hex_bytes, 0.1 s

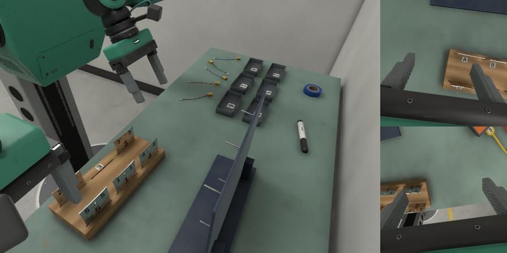R -159 254 104, 0 100 0, -45 0 -89, 110. L -81 319 484, 40 89 -22, -49 0 -87, 82. Camera 514, 2 67 74, 100 -3 0

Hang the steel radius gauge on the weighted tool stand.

80080080080080080000070F8867EC80989B8024F2
